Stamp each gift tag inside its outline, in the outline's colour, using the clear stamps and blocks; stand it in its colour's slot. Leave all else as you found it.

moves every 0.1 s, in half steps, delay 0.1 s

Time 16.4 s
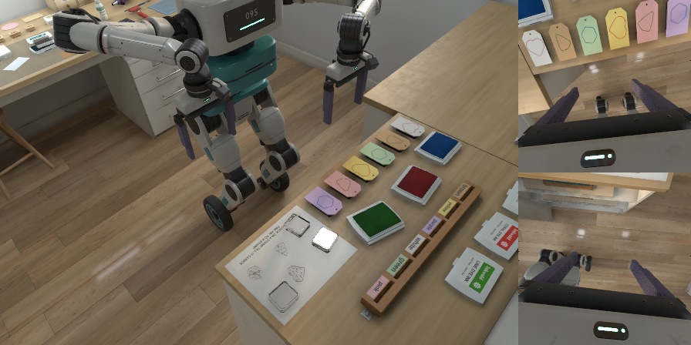C546 R452670437500600500424500435128e380594458 L548679476500600500424500435128e573623546

hold
B500500497
B500500491
B500500482
B500500472
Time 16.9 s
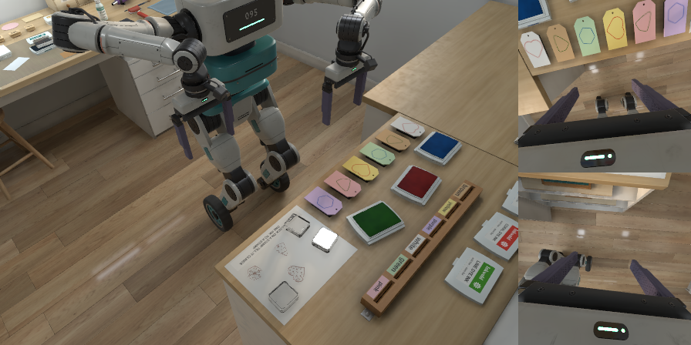C546 R449670437500600500422500437128e378594460 L546679474500600500422500437128e572623543

R498500499 L498500499 B500500463
B500500455
B500500448
R497500501 B500500441
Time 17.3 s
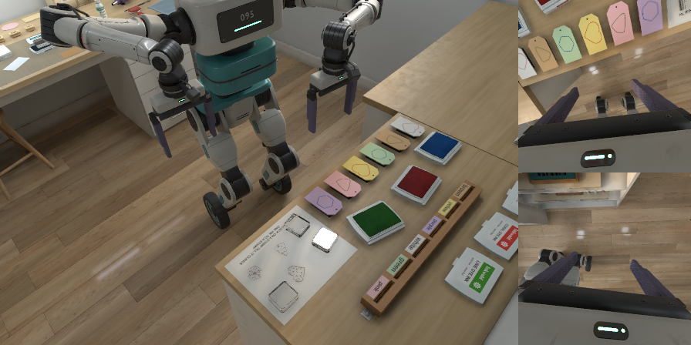C546 R432670439500600500414500448128e364594472 L533679463500600500415500448128e569623528

L498500499 B500500435
B500500430
B500500426
B500500422
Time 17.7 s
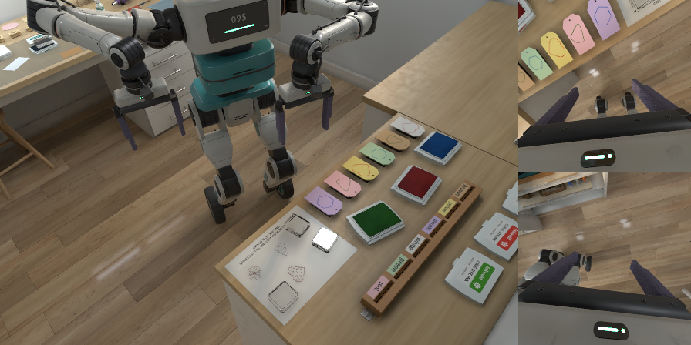C546 R403670449500600500405500470128e347594493 L506679448500600500405500470128e558623506

B500500420
B500500419
B500500419
B500500420
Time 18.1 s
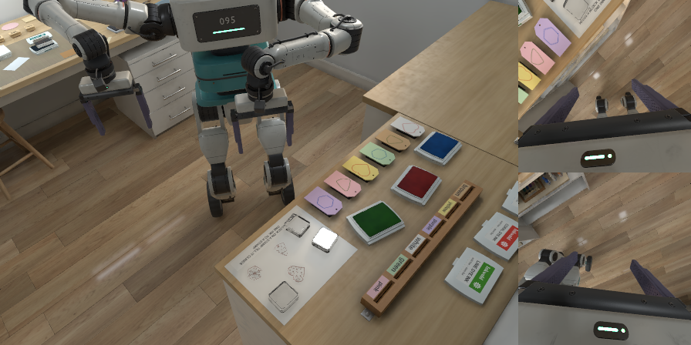C546 R379670464500600500400500491128e333594522 L480679440500600500400500491128e541623483

B500500422
B500500425
B500500429
B500500434
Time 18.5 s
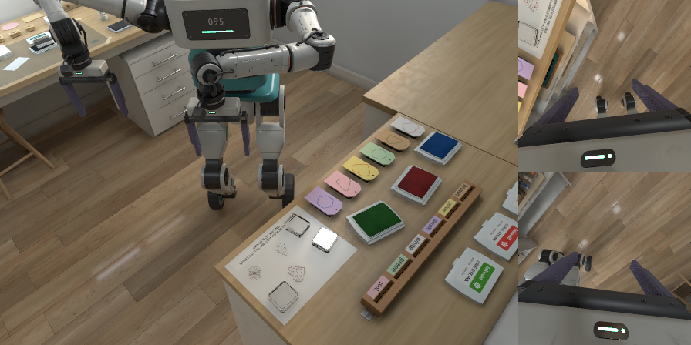C546 R356670487500600500401500517128e326594552 L448679438500600500401500517128e520623466

B500500440
B500500447
B500500455
R501500498 L501500498 B500500463
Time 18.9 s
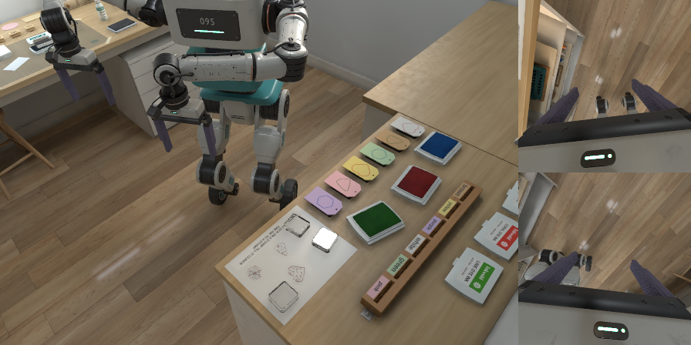C546 R346670503500600500405500532128e326594574 L429679441500600500405500532128e503623457

B500500472
L503500499 B500500481
B500500490
R501500498
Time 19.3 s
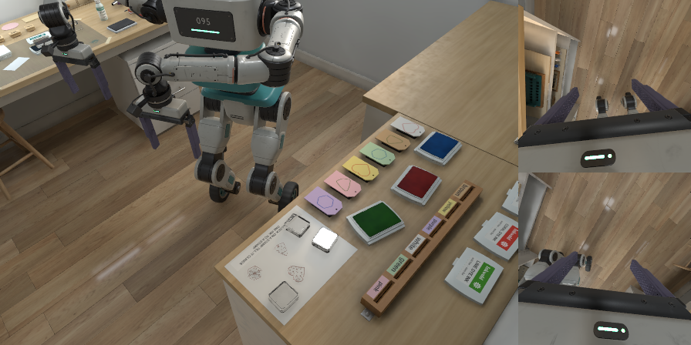C546 R343670509500600500407500536128e327594582 L423679443500600500407500536128e497623454

hold
hold
hold
hold
B503500503
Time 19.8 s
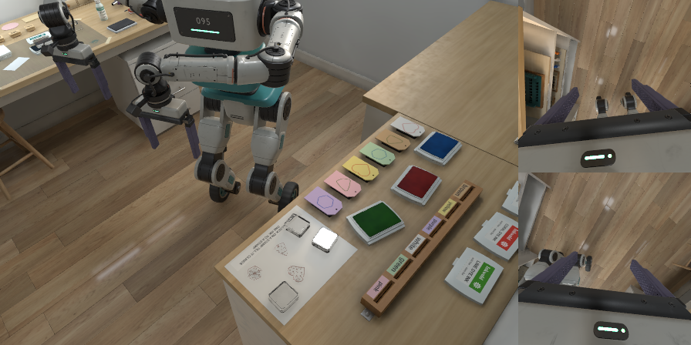C546 R343670508500600500407500536128e327594581 L423679443500600500407500536128e497623454

B510500511
B522500524
R499502496 L501502496 B534501536
R500502494 B544502547
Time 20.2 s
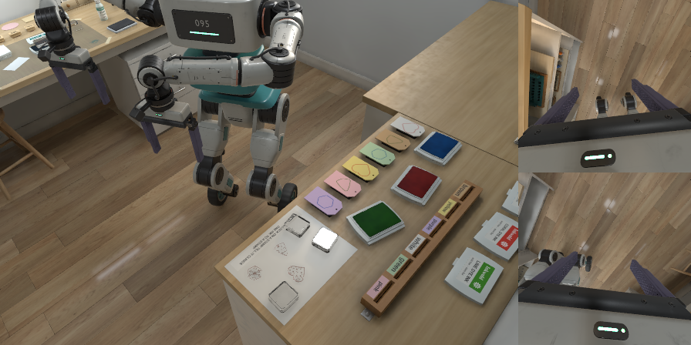C546 R344670489500600500404500528128e324594565 L430679430500600500404500528128e501623449

B552503556
B558503563
B562504568
R501500498 L503502499 B565504571
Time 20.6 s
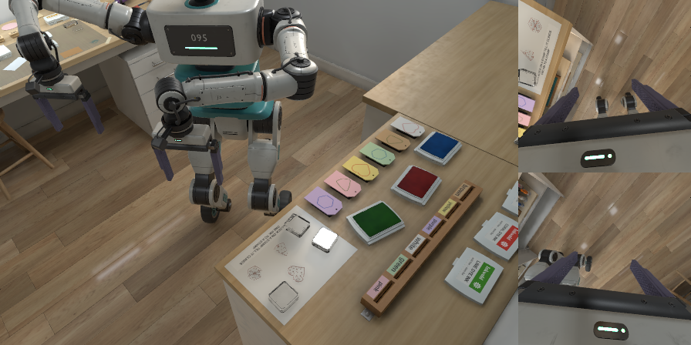C546 R352670449500600500401500512128e319593516 L446679406500600500401500512128e515623435

B565505571
B563504569
B559504565
L499498502 B553503558
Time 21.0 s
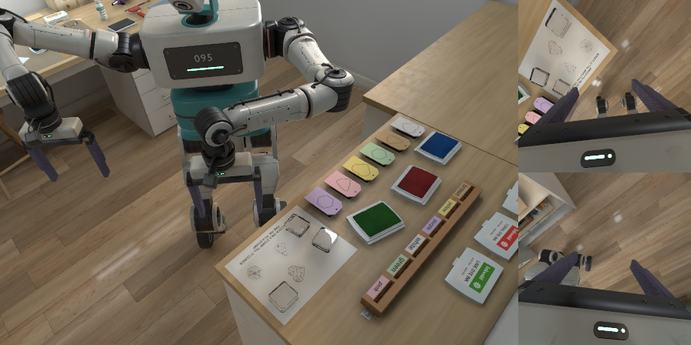C546 R374670398500600500401500489128e325593461 L476679378500600500401500488128e534623424

B545502549
L497498501 B536501539
R499500504 B525501528
B514501516
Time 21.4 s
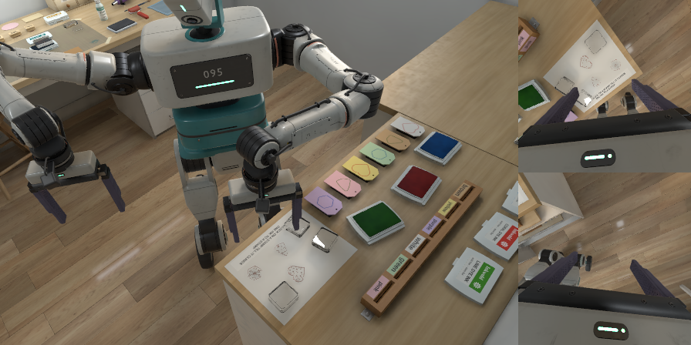C546 R388670377500600500402500478128e334593430 L491680367500600500402500478128e545623418

R496498505
R497498503 L497498501
hold
hold
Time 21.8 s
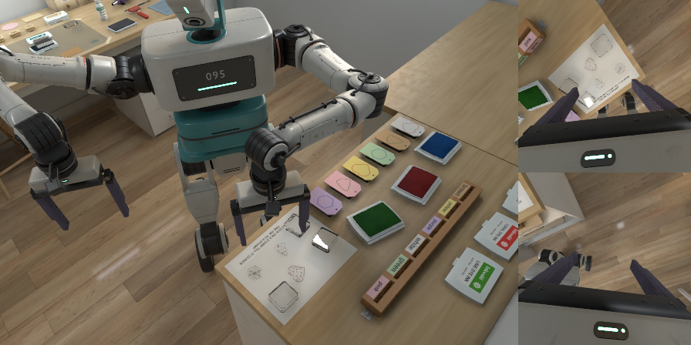C546 R388670377500600500403500478128e335594428 L491679367500600500403500478128e546623418

hold
hold
hold
L502508488500494500494
L506518472500484500477
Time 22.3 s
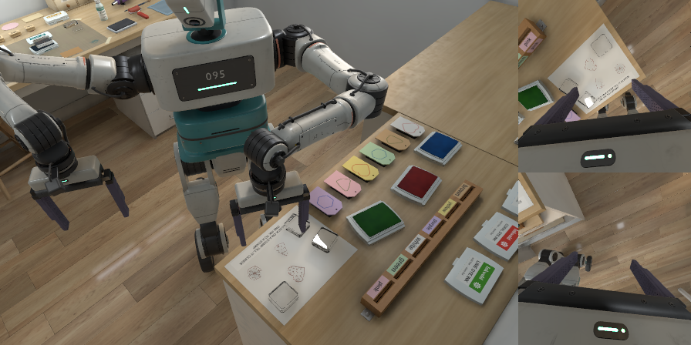C546 R389670377500600500403500478128e335594428 L492680366500600500403500476128e546623418

L509532452500470500500
L511544434500460500461
L513554422500454500500
L514558420498454499492
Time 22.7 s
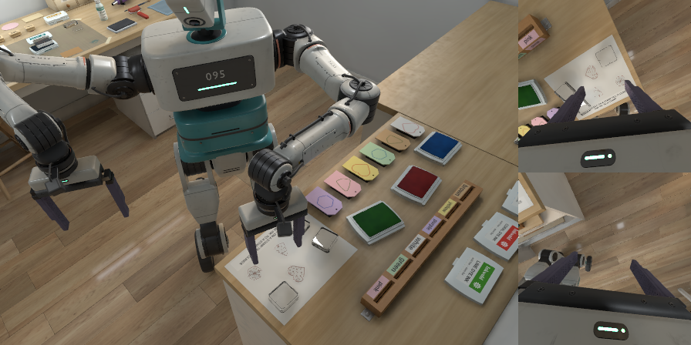C546 R389670377500600500403500478128e335594428 L494687355500600501411500454088e537627414

L510556436498462499500
L509548457498474499500
L504534476498488499500
L501520490496496499500
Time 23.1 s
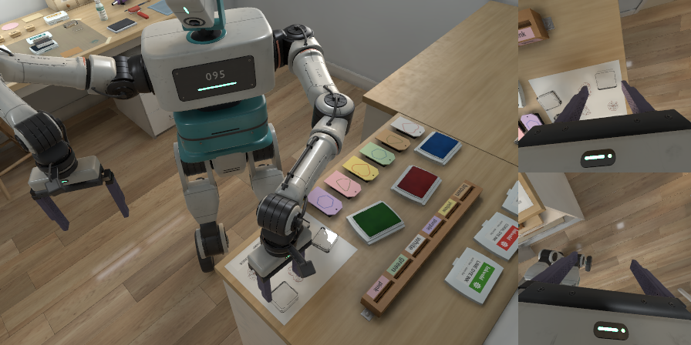C546 R389670377500600500403500478128e335594428 L496698344500600501425501434080e526632412

L499510497
hold
hold
hold
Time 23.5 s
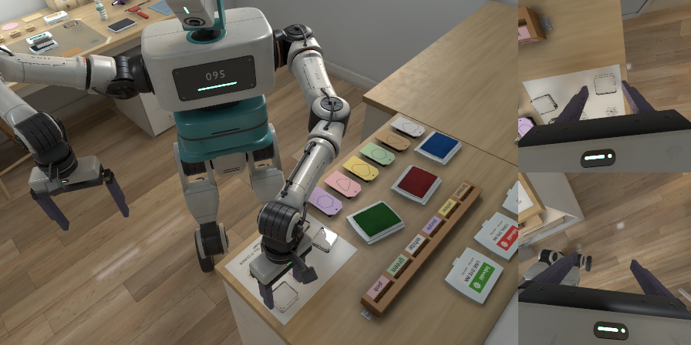C546 R389670377500600500403500478128e335594428 L496700343500600500425500433080e526632412

L500508500500500500494
L498518499500500500491
L498526499
L499528497
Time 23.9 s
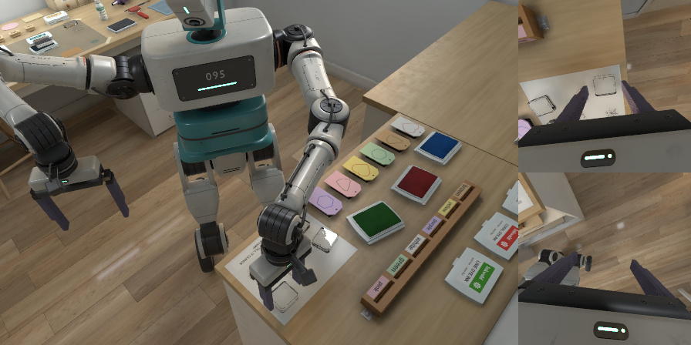C546 R389670377500600500403500478128e335594428 L496704343500600500425500433071e526634412

L500526500
L500518500
L502508501
L500504500
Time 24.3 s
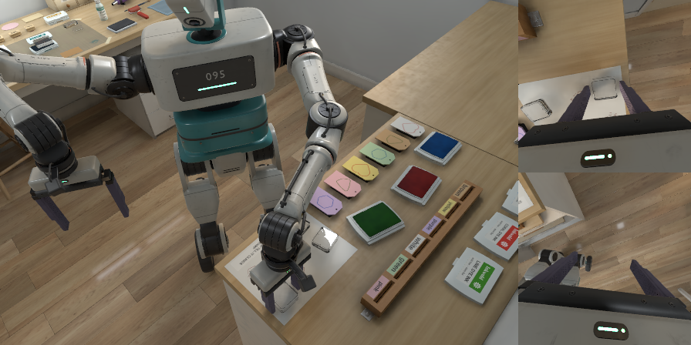C546 R389670377500600500403500478128e335594428 L496708343500600500425500433071e525636412

hold
L500500500500500500476
hold
hold
hold
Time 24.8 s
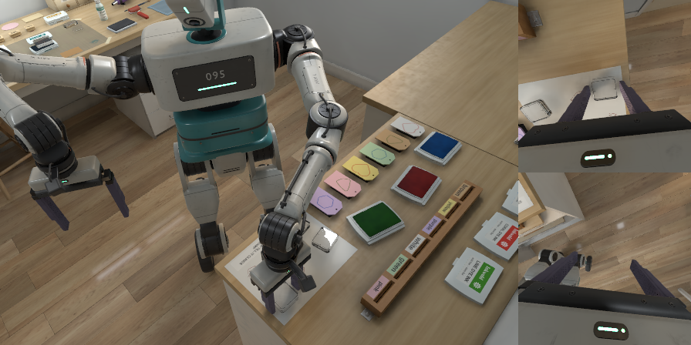C546 R389670377500600500403500478128e335594428 L496708343500600500425500433061e525636412

hold
hold
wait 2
L500488500
L497478503
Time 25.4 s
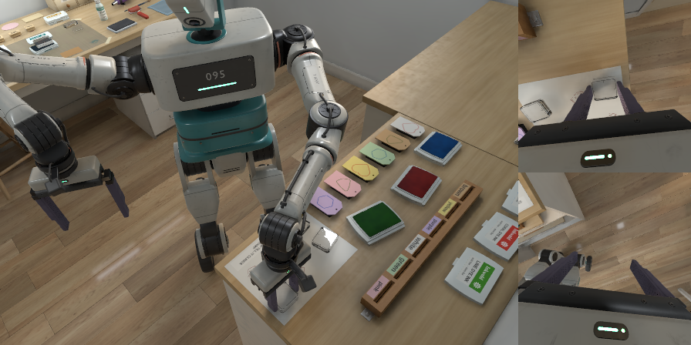C546 R389670377500600500403500478128e335594428 L496707343500600500425500433057e525636412

L485468512e511480500
L471466528e521480501
L453478547e526486503
L440492561502500501500
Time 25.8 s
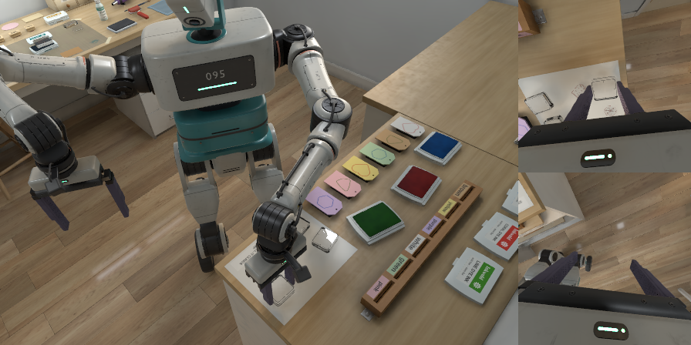C546 R389670377500600500403500478128e335594428 L490701348501600499425500433057e530632413

L438506561
L448514549
L470520530
L487518512
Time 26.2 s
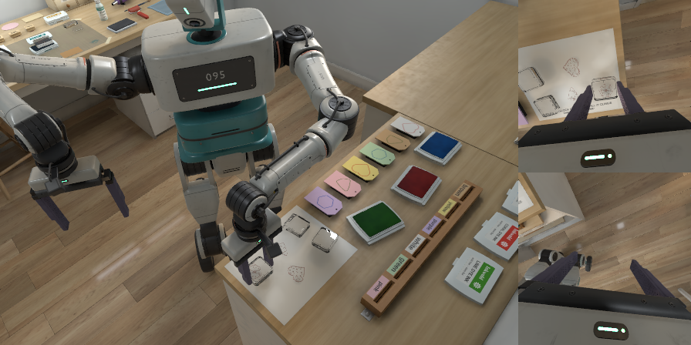C546 R389670377500600500403500478128e335594428 L479703359501600500425500433057e531634413

hold
hold
L500500500
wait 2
L500504500
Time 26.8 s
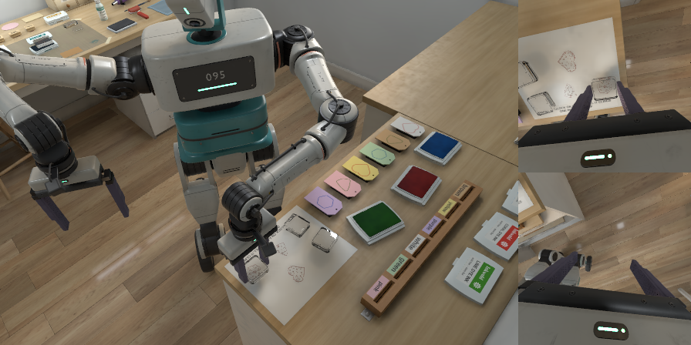C546 R389670377500600500403500478128e335594428 L479705359500600500425500433057e531635413

L500508500
L500512500
L500514500
L500512500
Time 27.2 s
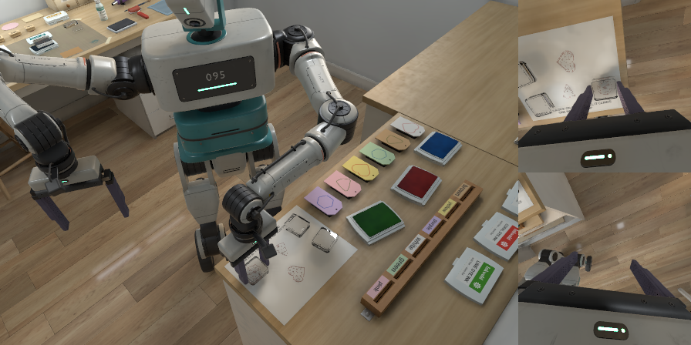C546 R389670377500600500403500478128e335594428 L479707359500600500425500433057e531636413

L500510500
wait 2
L500500500
L500488500
L504466501
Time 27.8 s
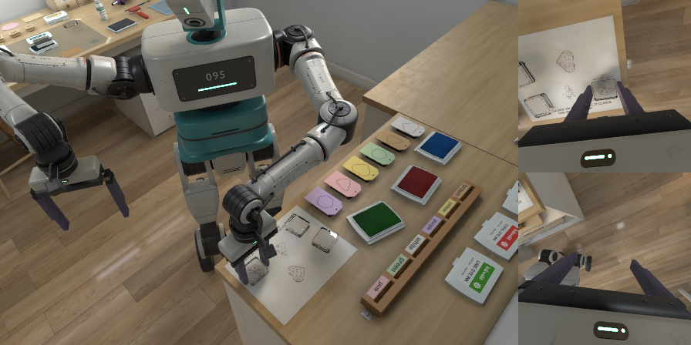C546 R389670377500600500403500478128e335594428 L479706359500600500425500433057e531636413

L514450509
L535456525
L559470542e576486525
L583484558e598488540
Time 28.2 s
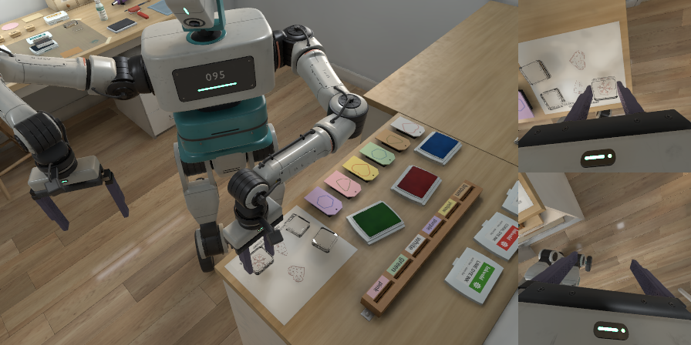C546 R389670376500600500403500478128e335594428 L486697364500600499425500433057e541632416

L598496569
L605502576502500501500
L606500576
L606500576
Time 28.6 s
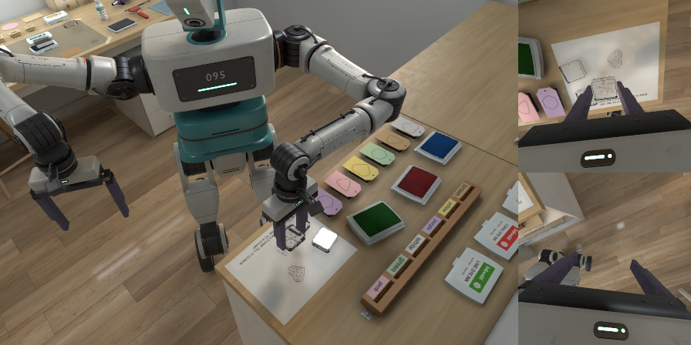C546 R389670377500600500403500478128e335594428 L508697380500600499425499433057e565633430

L605502576e583492589
L605502574
L605500574
L605500576
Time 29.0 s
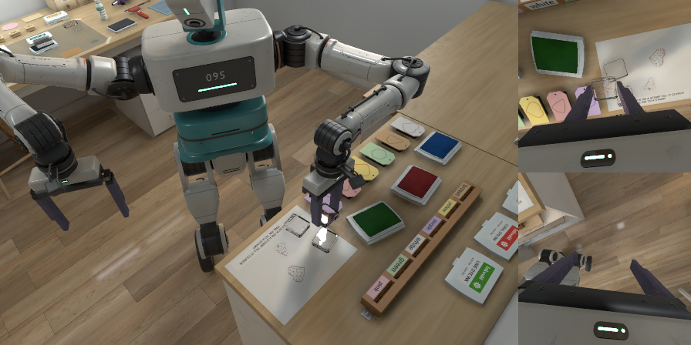C546 R389670377500600500403500478128e335594428 L531697396499600499425499433057e582632452

L605500574
L605500574
L605500576503498499500
L605500576
